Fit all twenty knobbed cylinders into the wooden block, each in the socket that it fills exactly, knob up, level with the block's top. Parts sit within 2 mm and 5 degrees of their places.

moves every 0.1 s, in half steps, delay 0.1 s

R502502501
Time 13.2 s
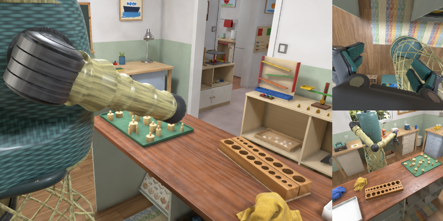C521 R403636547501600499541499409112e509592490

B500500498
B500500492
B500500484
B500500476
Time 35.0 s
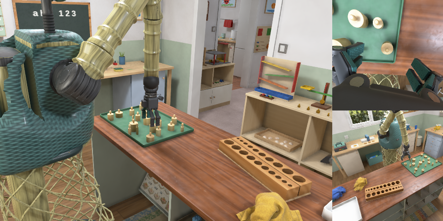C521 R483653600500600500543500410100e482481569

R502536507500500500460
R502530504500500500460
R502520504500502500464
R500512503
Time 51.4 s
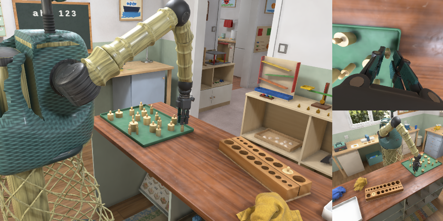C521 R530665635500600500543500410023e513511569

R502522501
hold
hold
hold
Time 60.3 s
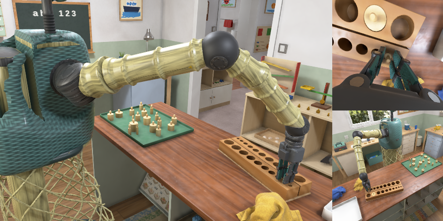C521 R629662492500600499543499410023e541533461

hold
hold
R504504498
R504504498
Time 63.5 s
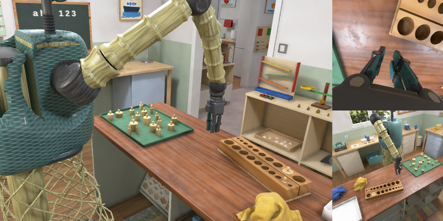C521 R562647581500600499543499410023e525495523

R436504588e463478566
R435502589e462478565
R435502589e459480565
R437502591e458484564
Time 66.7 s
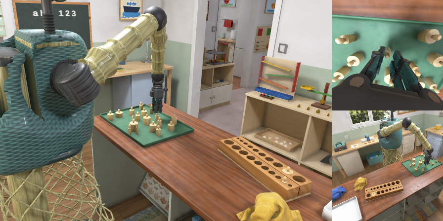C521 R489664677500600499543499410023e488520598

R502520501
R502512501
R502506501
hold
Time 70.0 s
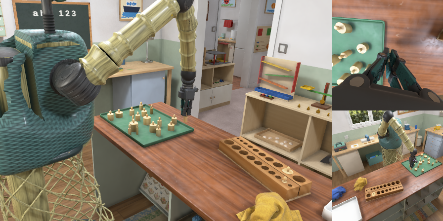C521 R536644616500600500543500410005e516495545

R568502416e519482421
R567504415e519484421
R565504416
R567504418
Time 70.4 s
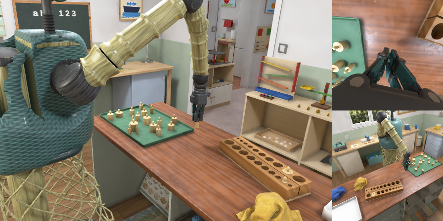C521 R551644596500600500543500410005e523495528

R568502416e513492416
R567502418
R568504416
R568504416
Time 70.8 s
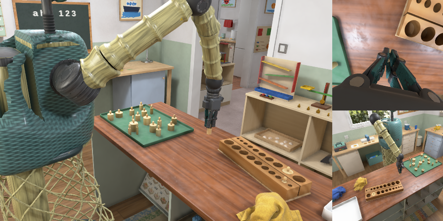C521 R566644577500600500543500410005e528497512

R568502419500500500500e508502412
R568502416e507504410
R568504416e503504415
R567504418e500506421
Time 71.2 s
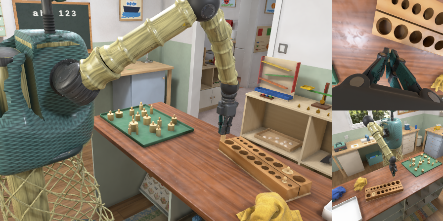C521 R581644558500600500543500410005e532501494

R567504418e499508422
R567502418e498510424
R568502416e495512427
R568504416e494514428
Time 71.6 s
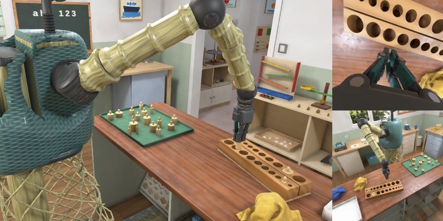C521 R595644538500600500543500410005e534507479

R570504417e494516431
R570504417e494518434
R568506416e494520437
R567508418e495522442
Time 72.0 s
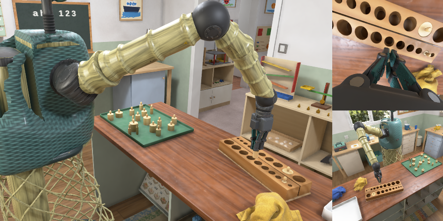C521 R608644522500600500543500410005e535512469

R564510423e495524448
R559512429
R549516441
R536520459
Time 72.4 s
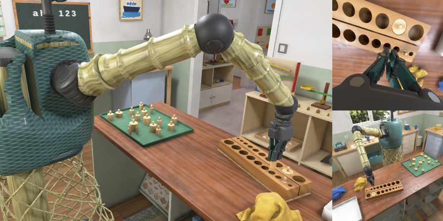C521 R623647503500600500543500410005e537522459

R523526477
R511526494
R503520503
R499508504500500500500
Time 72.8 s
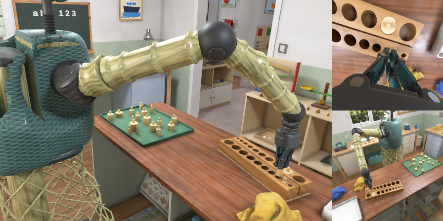C521 R626651499500600499543499410005e538526460

hold
hold
R500502506
hold
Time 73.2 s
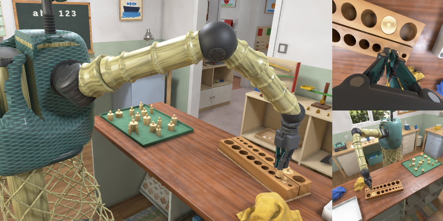C521 R625652499500600500543500410005e538526460

R500504503
R502506501
R502510501
R504512501
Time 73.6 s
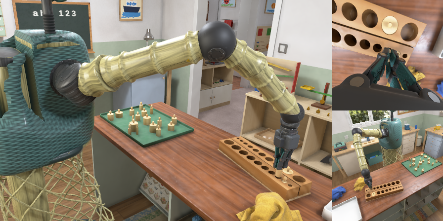C521 R625652500500600500543500410005e539526460

R504512501
R503510500
R502508501
R500510503
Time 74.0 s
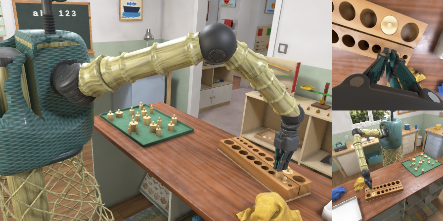C521 R625654499500600500543500410005e539527460

R500510503
R500512503
R500512503
R500512503
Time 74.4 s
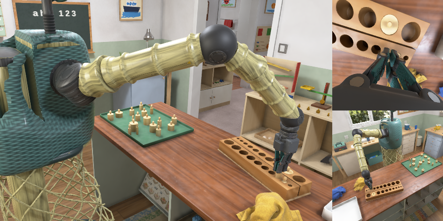C521 R625656499500600500543500410005e540528461

R502512504500500500500
R503512503
R502514501500500500500
R502516501
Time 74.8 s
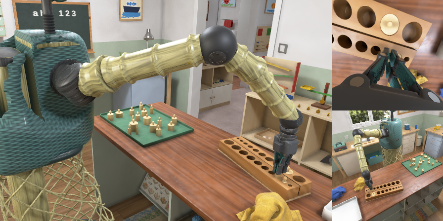C521 R625658500501600500543499410005e540529461

R502514501
R502512501
R502512501
R502512504
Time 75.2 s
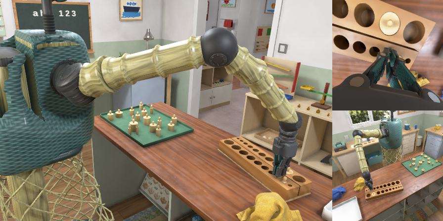C521 R625661499501600500543499410005e541530462

R502512504
R502510501
R502506501
hold
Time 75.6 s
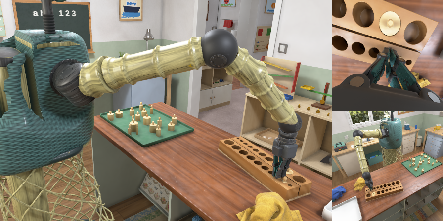C521 R625662500501600500543499410005e541531462

hold
R502506501500500500518
hold
hold
hold
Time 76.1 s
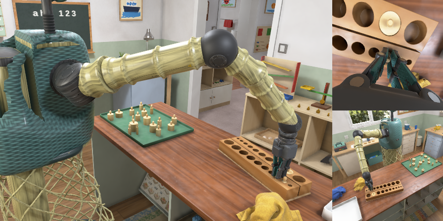C521 R625663499501600500543500410024e541532462

hold
hold
hold
R502486504
R502466504
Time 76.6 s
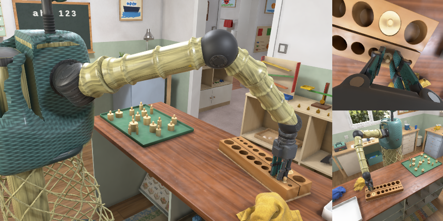C521 R625662499501600500543500410024e541532462

R499444504
R495434509
R485446524e473450482
R472468542e477454493
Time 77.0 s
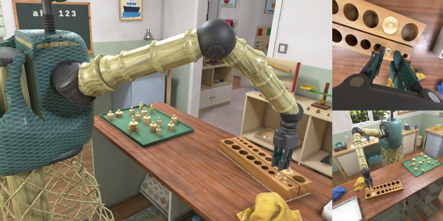C521 R624650500501600500543500410024e538524460

R456486562e481452507
R442496579e483452520
R433500585e483452528
R432502587e484454531
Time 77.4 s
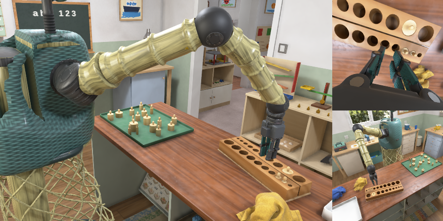C521 R611647517501600500543499410024e535514468

R432502587e484456534
R432502587e484456539
R435504584e484458542
R436504585e483458546
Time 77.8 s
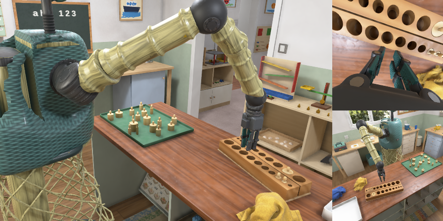C521 R598647534501600500543499410024e534508477

R434502588499500502500e482460551
R432500590e480460554
R432502587e478462558
R433504585e477464560
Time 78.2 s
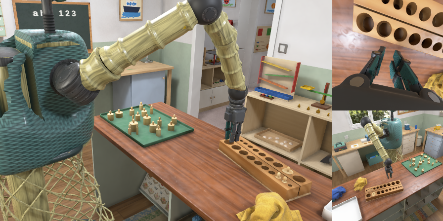C521 R582647553501600499543499410024e533502491

R433504585e476466561
R434502588e473466561
R432502587e470468564
R432502587e469470566
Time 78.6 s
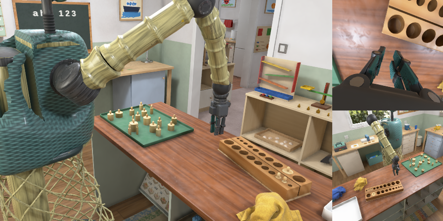C521 R567647572501600499543499410024e529498508

R432504587e468472567
R435504587e466474566
R435504587e463476566
R434502588e461478566
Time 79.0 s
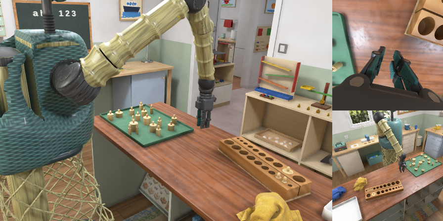C521 R550647593501600499543499410024e522494530

R432502587e459480565
R433502585e458482564
R435504587e456484562
R434504588e455486564
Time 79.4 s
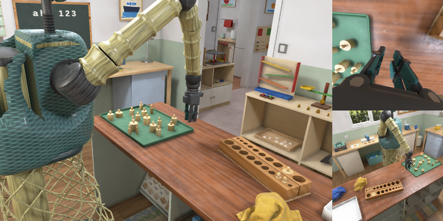C521 R535647612501600500543499410024e515494547

R435504587e453488563
R433504585e451490559
R437504581e453492554
R447504573e455492548
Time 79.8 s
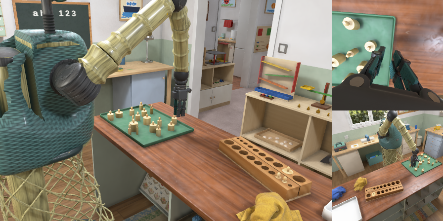C521 R520647631500600499543499410024e506495562

R457516558e464498541
R467530543e474506536
R483546525e485512532
R495556512e492516527
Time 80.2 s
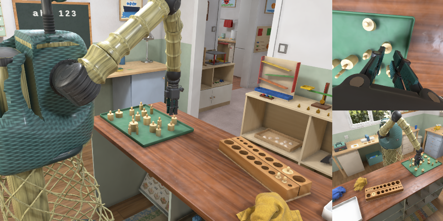C521 R512652640500600499543499410024e503500571

R500550503e494512519
R502532501e492502509
R502516501
hold
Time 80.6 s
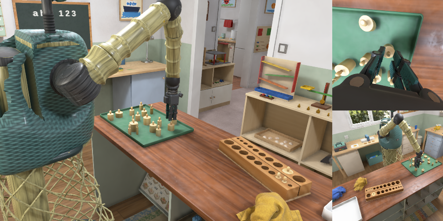C521 R512660641500600500543500410024e504505575

hold
R503512500
R504520498
R503528500
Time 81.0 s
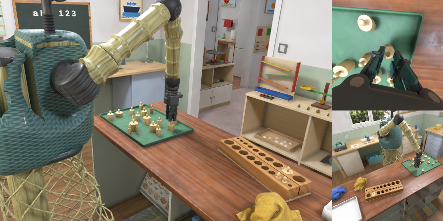C521 R512661640500600500543500410024e504506575

R504532501
R503530500
R502522501
R502512501
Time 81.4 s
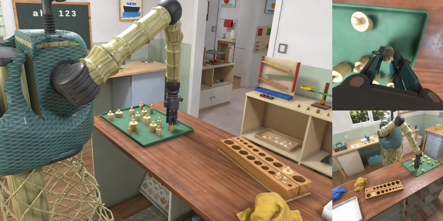C521 R513667640500600500543500410024e505510578

hold
hold
R500504503500500500476
hold
hold
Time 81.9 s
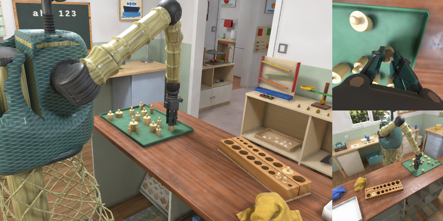C521 R513667640500600500543500410023e504510578

hold
R502502501
R504488501
R506472500
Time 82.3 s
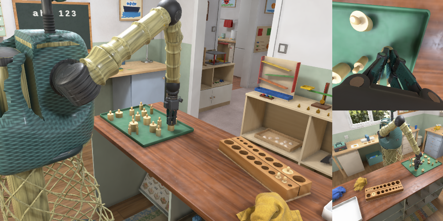C521 R512667640500600500543500410006e504510578

R516452488
R531440471e503440442
R549444456e516444424
R564456442e522452421
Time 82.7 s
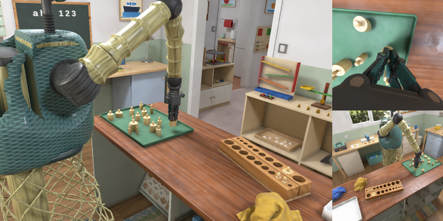C521 R517655635501600500543500410006e507500567

R572468436e526460419
R575476435e526468422
R575484433e525474423
R576490431e523480425
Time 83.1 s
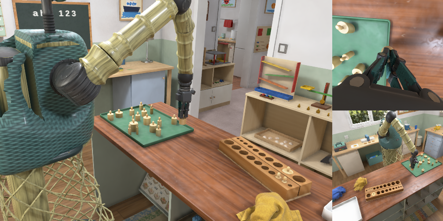C521 R533648621500600500543500410005e516496550

R576496431e523484425
R576500431e522488426
R576500431e522490426
R576502431
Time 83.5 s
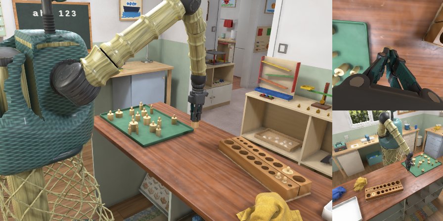C521 R550646604500600500543500410005e523498534

R578502432
R579504431
R577504430e517500422
R576502431
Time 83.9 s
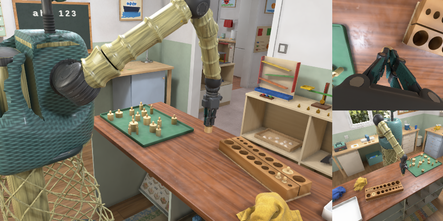C521 R565646591500600500543500410005e528500523

R576502431
R578502432
R576504431e512510425
R579504431500500500500
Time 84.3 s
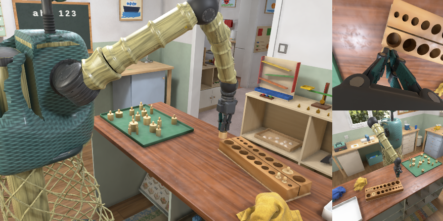C521 R581646574500600500543500410005e533504509

R577504430
R576504431
R575504433e506514439
R576504434e506518439
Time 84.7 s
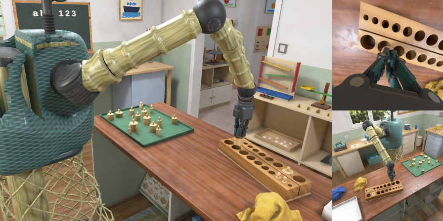C521 R600646556500600500543500410005e538512493

R579504431e505518443
R579504431e503518444
R578504432
R574506434
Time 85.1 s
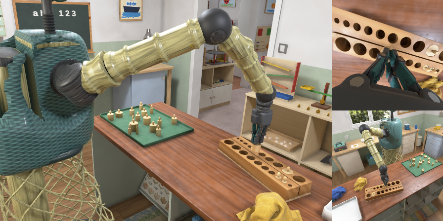C521 R615646542500600500543500410005e541519485

R568506440
R559508448
R547512461
R534516474e500512473
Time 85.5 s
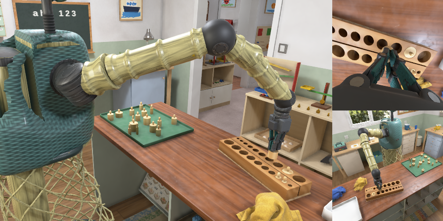C521 R631647527500600500543500410005e544528480

R518520489
R505524497
hold
R502506504
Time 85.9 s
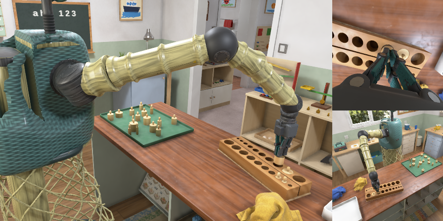C521 R634651524500600500543500410005e545531480

hold
hold
hold
R500504503
R500506503
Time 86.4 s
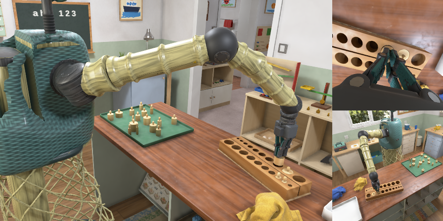C521 R634652524500600500543500410005e545532480

R500508503
R500508503
R502510501
R502510501
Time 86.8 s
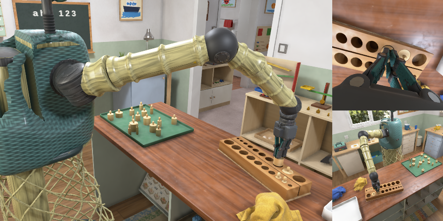C521 R634653524500600500543500410005e546532480

R503510503
R502510504
R500512503
R500514503
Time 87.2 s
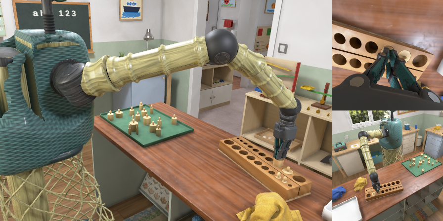C521 R634654524501600500543499410005e546533480

R502512501
R502512501
R502512501
R502514504500500500500
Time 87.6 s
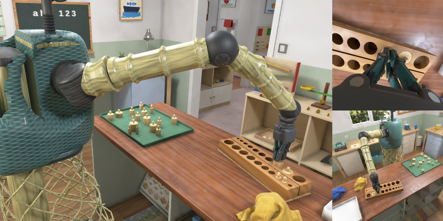C521 R634657524501600500543499410005e546534481

R502514504
R502512501
R502512501
R503512503
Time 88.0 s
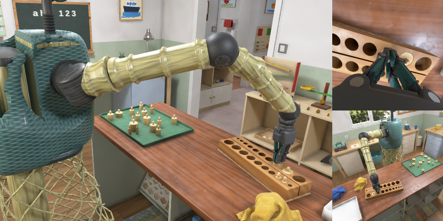C521 R634659524501600500543500410005e547536481

R503512503
R502512504
R500514503
R502512501
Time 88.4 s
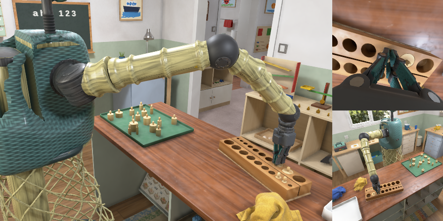C521 R634661524501600500543500410005e547537482

R502508501
hold
hold
R503504503500500500518
hold
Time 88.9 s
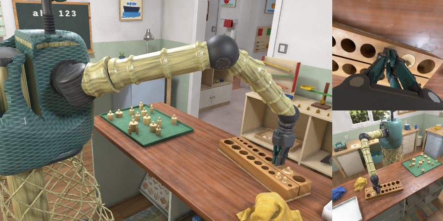C521 R634662524501600500543500410006e548538482

hold
R500504506
hold
hold
